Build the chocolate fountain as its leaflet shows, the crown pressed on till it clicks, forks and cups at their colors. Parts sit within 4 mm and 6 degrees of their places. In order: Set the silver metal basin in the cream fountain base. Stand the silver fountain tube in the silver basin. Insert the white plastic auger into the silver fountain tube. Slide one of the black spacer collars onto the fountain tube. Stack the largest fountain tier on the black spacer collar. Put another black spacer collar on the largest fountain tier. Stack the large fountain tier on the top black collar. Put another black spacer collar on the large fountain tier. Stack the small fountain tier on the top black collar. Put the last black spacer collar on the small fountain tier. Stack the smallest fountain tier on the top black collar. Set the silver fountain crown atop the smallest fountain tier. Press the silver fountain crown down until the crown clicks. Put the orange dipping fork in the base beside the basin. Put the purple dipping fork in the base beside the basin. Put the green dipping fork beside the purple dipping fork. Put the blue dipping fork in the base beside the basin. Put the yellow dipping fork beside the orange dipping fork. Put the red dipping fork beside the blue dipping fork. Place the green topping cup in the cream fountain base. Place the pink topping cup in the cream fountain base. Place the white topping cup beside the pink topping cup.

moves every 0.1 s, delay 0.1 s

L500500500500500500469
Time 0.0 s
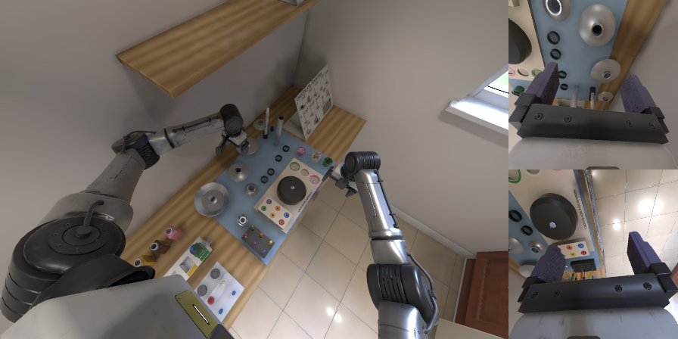C562 R585660317500600500577500437094e582613235 L480659362500600500423500564094e408612324

L496504495498499501500
L489510487496497503500
L482519479494495505500
L478528475491493507500
L477533472489493508500
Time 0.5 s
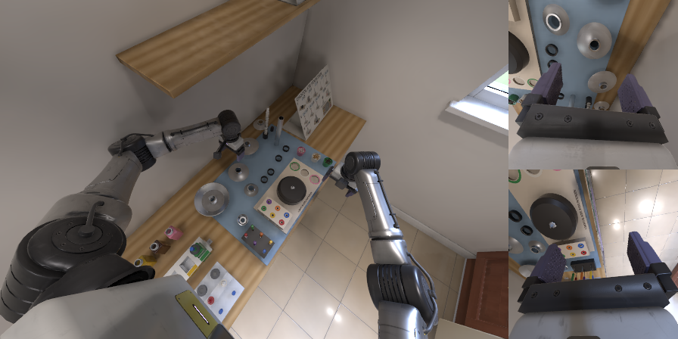C562 R585660317500600500577500437094e582613235 L475664356495600493419500559081e405613322

L476535472489492508500
L476536472489492507500
L477536472488492507500
L478536472488493506500
L477536472488493506500
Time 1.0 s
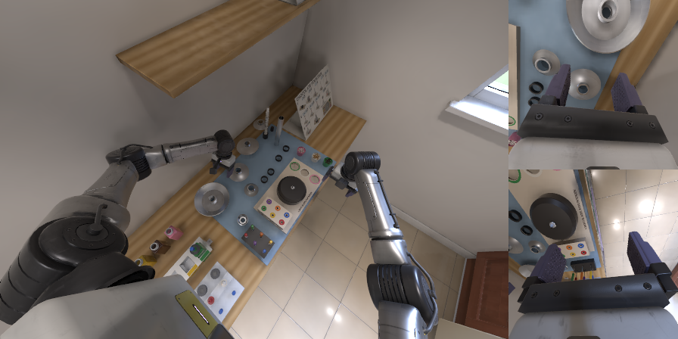C562 R585660317500600500577500436094e582613235 L463683341484594470412500547063e401619316

L476535472488492506500
L477534471488492506500
L477532471488492505500
L477530471488493504500
L479524474490494504500
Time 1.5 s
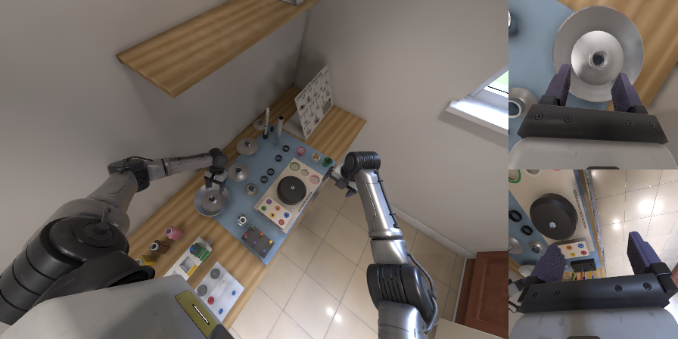C562 R585660317500600500577500437094e582613235 L450702325481583448406500534063e399625309

L483517479492495503500
L490509487495497501500
L496503495
hold
hold
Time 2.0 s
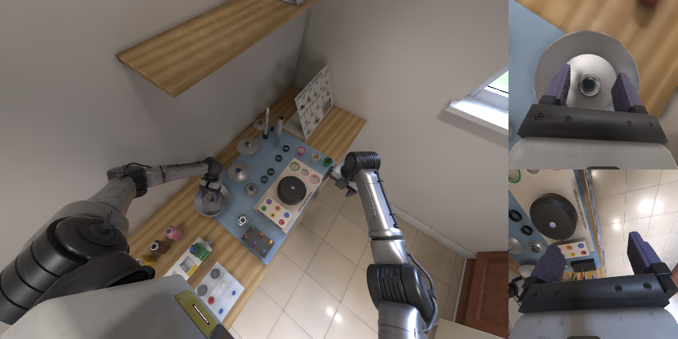C562 R585660317500600500577500437094e582613235 L444708317482577438404501528063e397628305

L500502500
L500511500
L500521500
L500524500
L500521500
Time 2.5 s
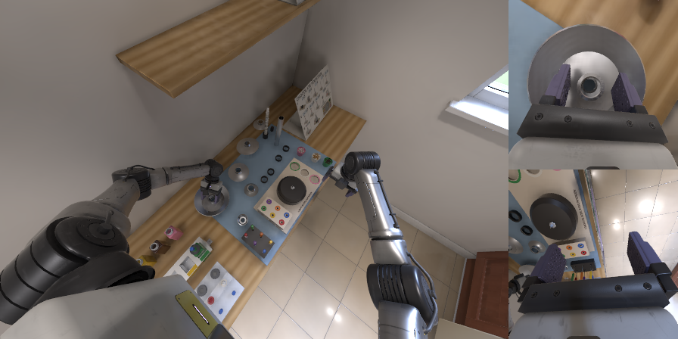C562 R585660317500600500577500436094e582613235 L444714317482577438404501528063e399631304

L500512500
L500504500
hold
L500500500
L500500500500500501460
L500500500500500501460
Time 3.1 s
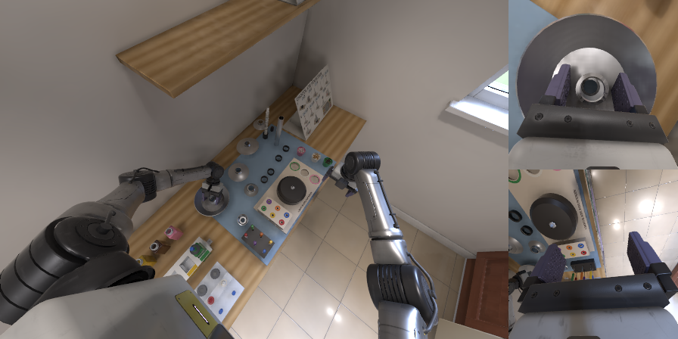C562 R585660317500600500577500437094e582613235 L444719317482577438404501528063e403634303

L500500500500500500460
hold
hold
L500500500500500500460
L500500500500500500460
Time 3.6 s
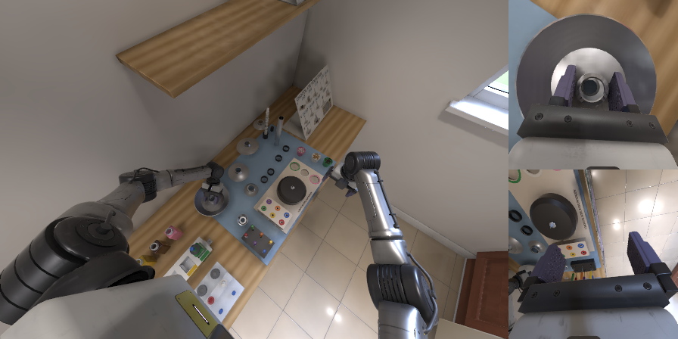C562 R585660317500600500577500437094e582613235 L444719317482577438404500528044e403634303

L500500500500500500490
L500499500500500500490
L501492500500499500490
L504483501500498500500
L511480502500495500500
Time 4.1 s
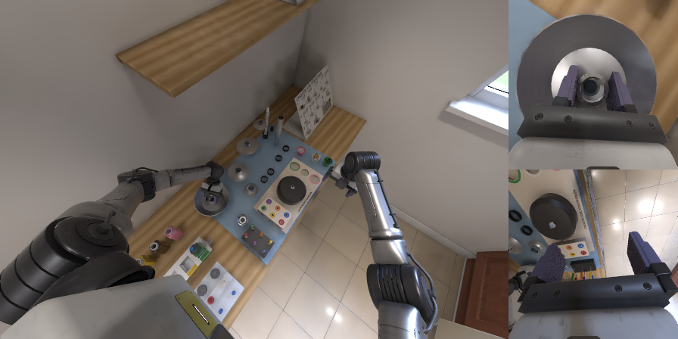C562 R585660316500600500577500436094e582613235 L444717317483577438404500527043e402633304

L522481503500491500500
L535482503500487500500
L544481505500484500500
L548482505500482500500
L550484506500482500500e519505504
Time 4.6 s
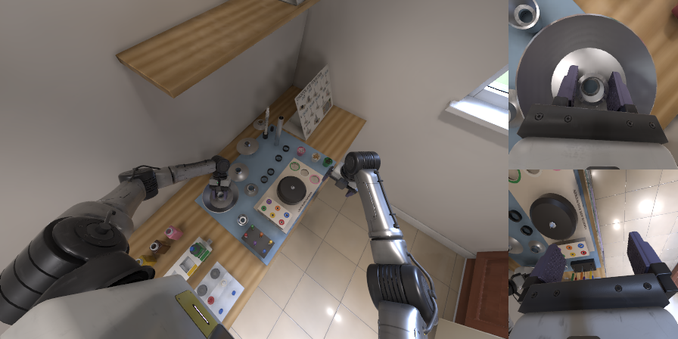C562 R585660317500600500577500436094e582613235 L461707319496577436400500505043e404633305

L551486505500482500500
L552487506500482500500
L552488506500481499500
L552489506500481499500
L552490506500482500500
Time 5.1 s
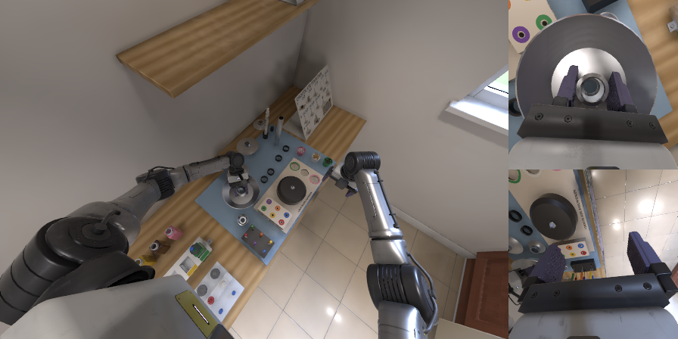C562 R585660317500600500577500437094e582613235 L488700322519577438404500471043e416637306

L552491507500482500500
L552491507500482500500
L551492507501482500500
L552492507501482500500
L552493507500482500500
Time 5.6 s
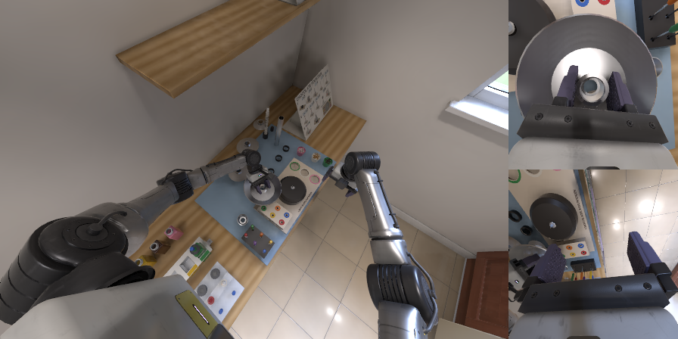C562 R585660317500600500577500437094e582613235 L516695326537577448419499441043e431640305

L552494507500482500500
L552494507500482499500
L551495507501482499500
L548496507501482500500
L539498506500486500500
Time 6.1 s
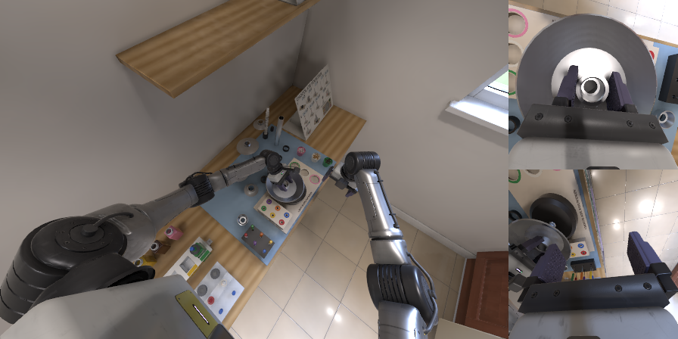C562 R585660317500600500577500437094e582613235 L544693330553576463443499418043e451641303

L528499505500490500500
L514499503501494500500
L504499501
hold
hold
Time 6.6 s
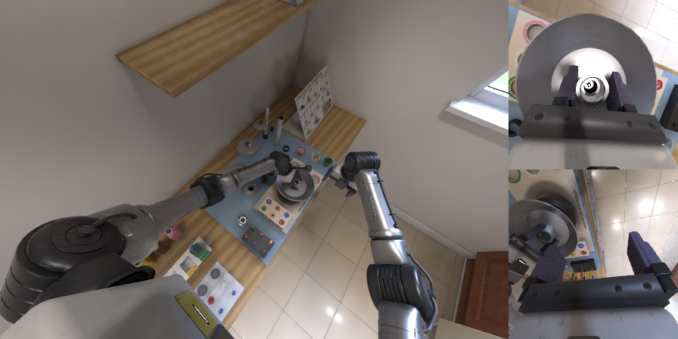C562 R585660317500600500577500437094e582613235 L554692331557577471455500411043e460640302

L500507501
L500513501
L501515500
L501514500
L500513501
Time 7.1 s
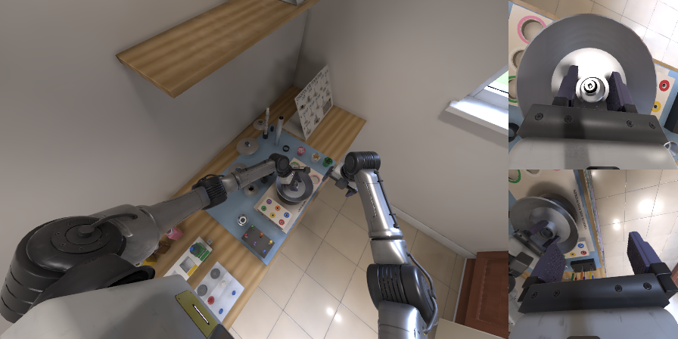C562 R585660317500600500577500436094e582613235 L555698331557576471455500411043e463640301

L499510501
L500505500
hold
hold
L499500500500500500512
hold
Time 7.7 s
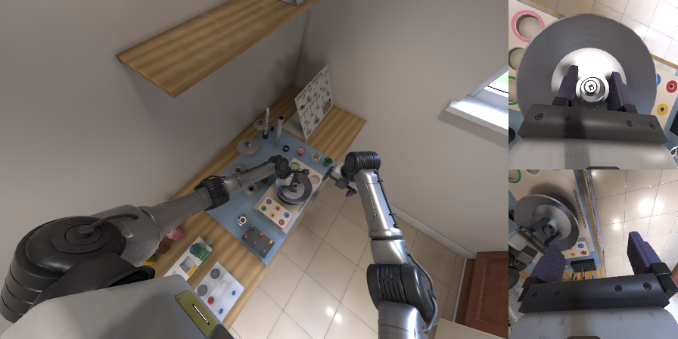C562 R585660317500600500577500437094e582613235 L555701331557577471455500411043e465640300

hold
L500501500
L500499500
L501489500e494498506
L500479501e489498508
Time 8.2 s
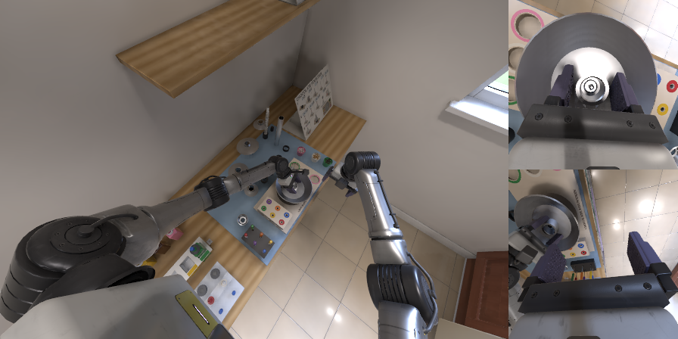C562 R585660317500600500577500437094e582613235 L555701331557577471455500411055e465640300

L498475502500500501500
L496476502500500502500
L491474506501500503500
L485471513502500504500
L479468518503501506500
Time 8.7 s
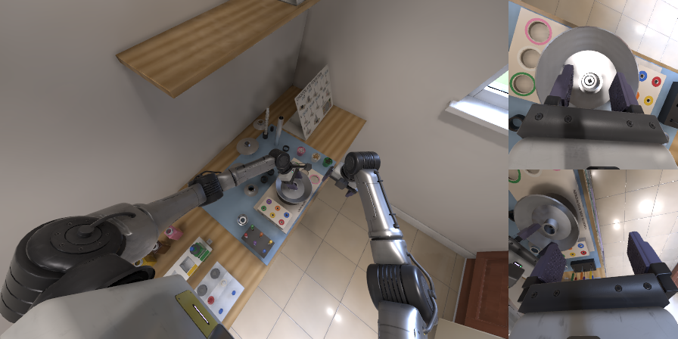C562 R585660316500600500577500437094e582613235 L553689333555578472455499411055e458639304

L475467521503501507500
L473469523503500507500
L473472523503500506500
L477479519503500505500
L482486514502500504500
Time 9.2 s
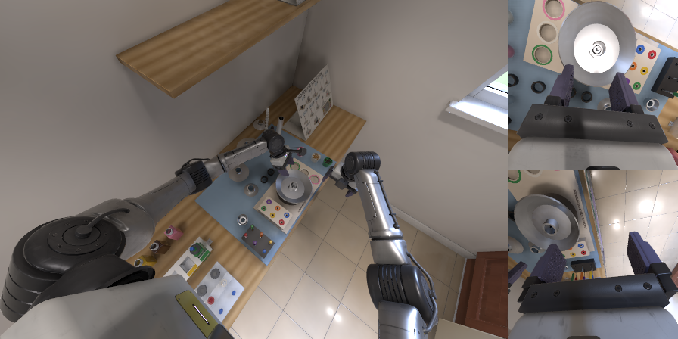C562 R585660317500600500577500437094e582613235 L539672344546586476455500411055e448633313

L490494507
hold
L501500500
hold
hold
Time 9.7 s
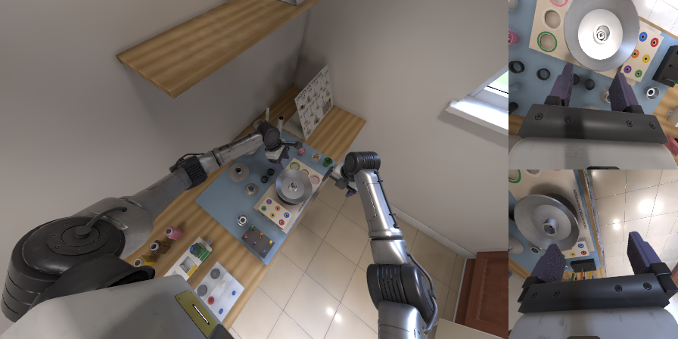C562 R585660317500600500577500436094e582613235 L534668348543588478455499411055e445631316

hold
B503500500
B511500500
B523500500
B536501500
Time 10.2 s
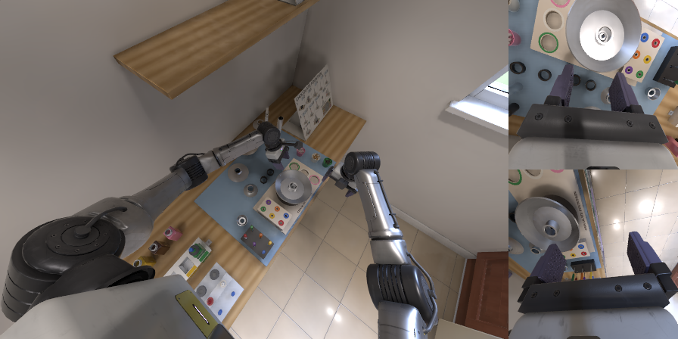C562 R586660317500600500577500437094e582613235 L535669348542588478455499411055e445631316

B547501500
L500499502 B555501500
B561501500
B564501500
B565502500
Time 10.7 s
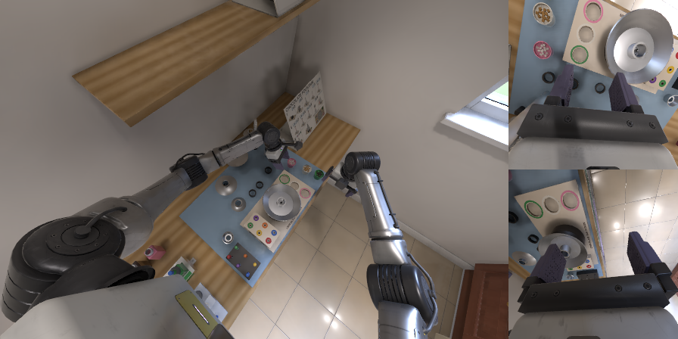C562 R593658320500600500578500437094e588610236 L542666351543588478455499411055e451629316

B563502500
B560501500
B553501500
B545501500
B534500500
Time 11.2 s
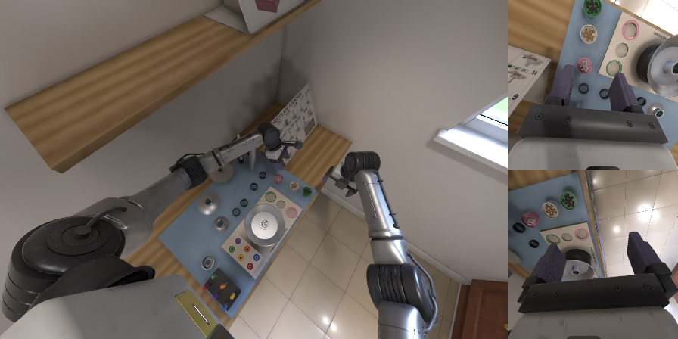C562 R585661319500600500576500435094e578614235 L535669351542588477453500412055e443632319

B523500500
B510501500
hold
hold
hold
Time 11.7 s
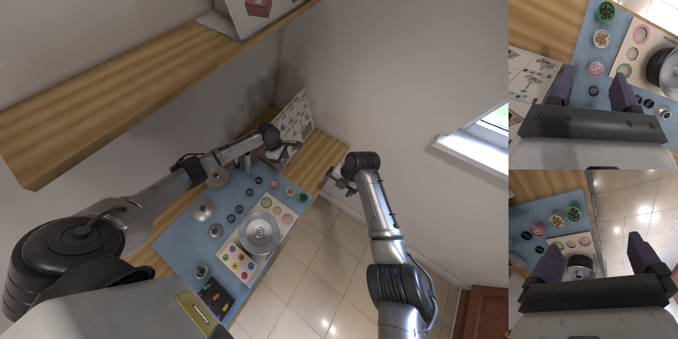C562 R584662321500600500577500436094e581615240 L534671352542588477454499411055e444634321

hold
hold
hold
hold
R500504500e500504500 L500504500e500504500
R500512500e500512500 L500512500e500512500
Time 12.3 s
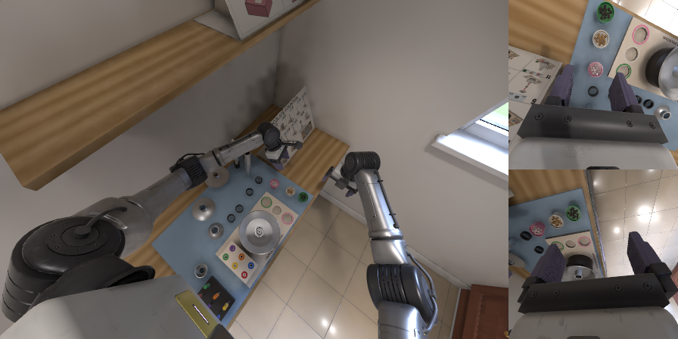C562 R585662321500600500577500436094e581615240 L534671353542588478454499411055e444634321

R500520500e500519500 L500520499e500519500
R500523500e500522500 L500523499e500522500
R500522500e500522500 L500522500e500522500
R500519500e501521500 L500519501e500521500
R500511500e501514500 L500512500e500514500
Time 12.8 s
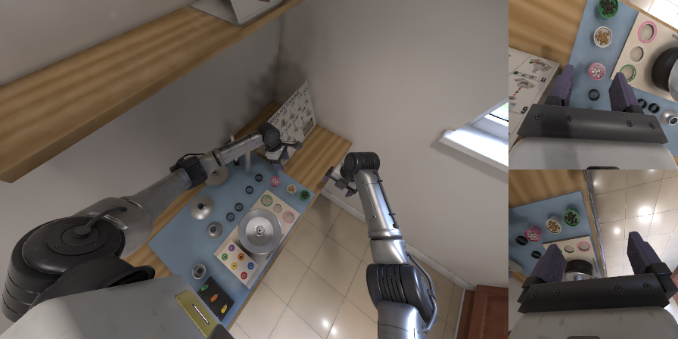C562 R582663319500600500577500436094e579615237 L532671350542588478454499411055e442633318

R500503500
L500499501
hold
hold
hold
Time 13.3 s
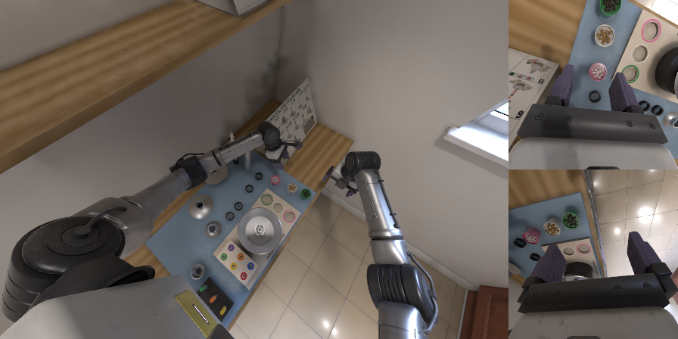C562 R582662316500600500576500435094e578615234 L532670348542588477453500412055e442633317

L496499491499497497495
L490498481497493494500
L480498474496490492500
L473497474496488490500
L466498479496488488500
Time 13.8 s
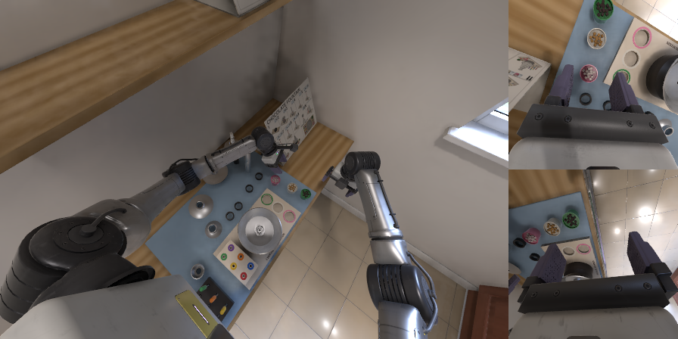C562 R582662316500600500576500435094e578615234 L528669341551584479461500408055e432638313

L462500484496488487500
L460502492496487487500
L460505498497487488500
L460507505498487488500
L461510509499487487500
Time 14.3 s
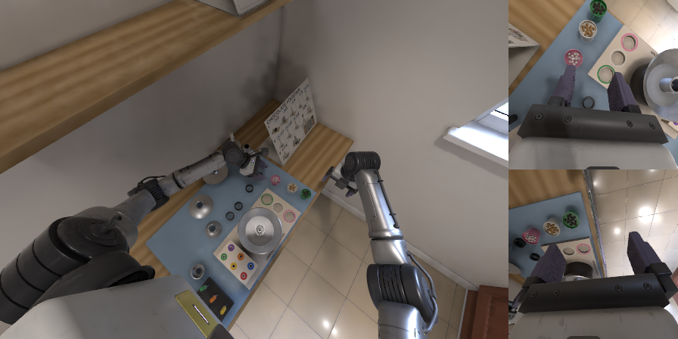C562 R582662316500600500576500435094e578615234 L508670334572569488484500401050e404643298

L462513514500487487500
L464515518500487487500
L468517523501487488500
L471519525501487488500
L475521527502487488500
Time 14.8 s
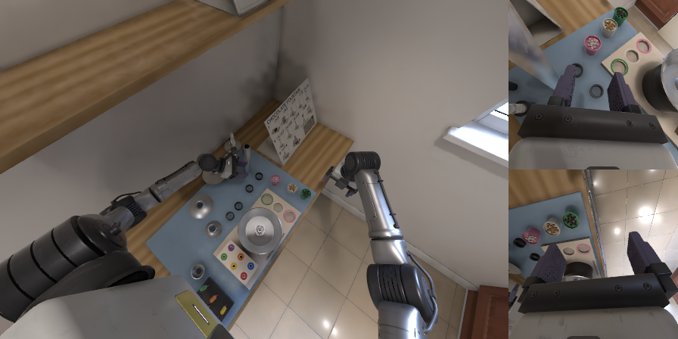C562 R582662316500600500576500435094e578615234 L488676342587550507508500400050e390645282

L479522527502488488500
L485519523502490491500
L490514517502493494500
L495507510502496497500
hold
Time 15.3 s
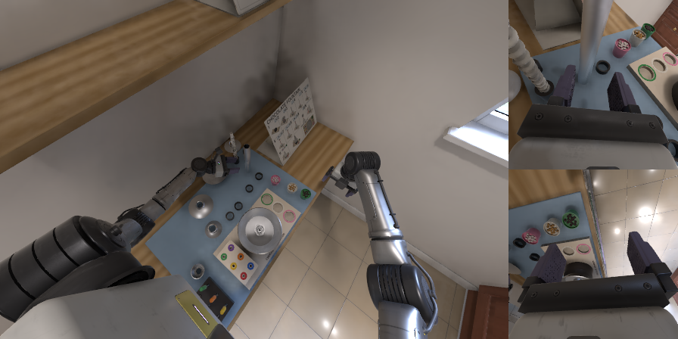C562 R582662316500600500576500435094e578615234 L477686355591532526527500404050e397651274

hold
L501500500500500500500
hold
L502501501
L510503504
L519506507
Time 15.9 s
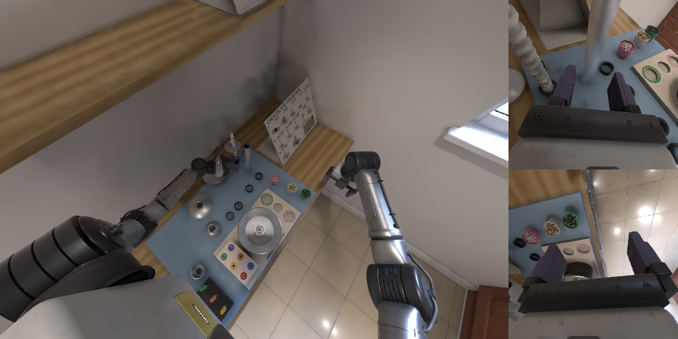C562 R582662316500600500576500435094e578615234 L477687356591531527529500404050e398652274

L528508510
L530510510
L526509508
L519507506
L510504503
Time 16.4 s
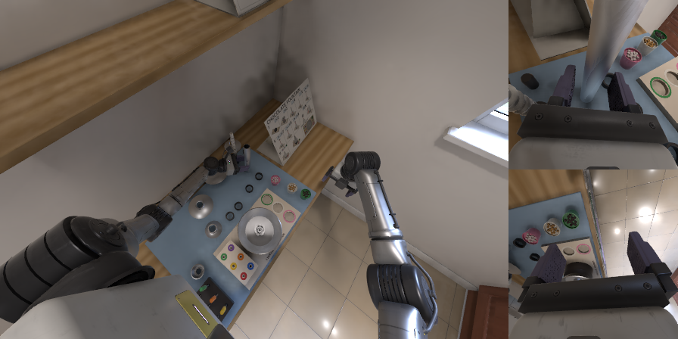C562 R582662316500600500576500435094e578615234 L491691361591531527529500404050e410654279

L504501501
hold
hold
hold
hold
L499500500500500500460
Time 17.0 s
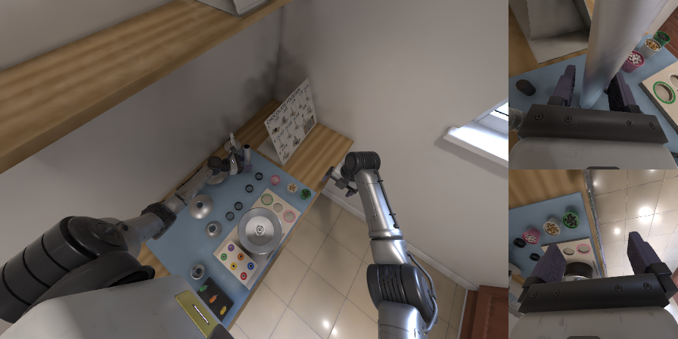C562 R582662316500600500576500435094e578615234 L493692361591531527529500404050e413655281

L500500500500500500460
L500500500500500500460
hold
L500500500500500500460
L500500500500500500463
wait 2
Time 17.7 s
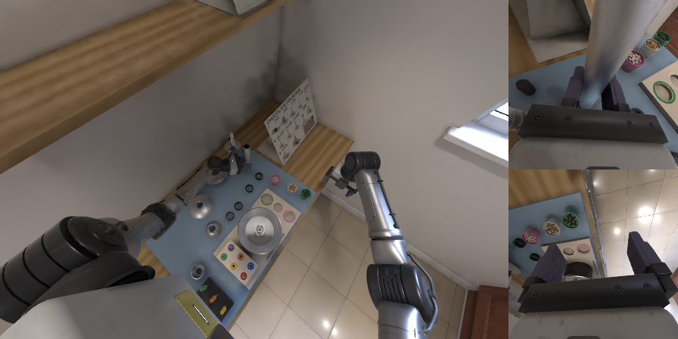C562 R582662316500600500576500435094e578615234 L493692361591531527529500404029e412655281

L500494500
L500482500
L499473501
L499470501
L501472496
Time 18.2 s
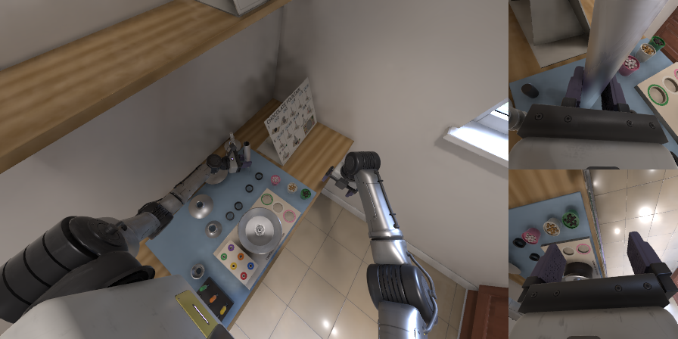C562 R582662316500600500576500435094e578615234 L493686361591531528529500404029e409653281

L502476491500502499500
L503478482500504499500
L505476471500505500500
L507477461500506500500
L509480454500507500500
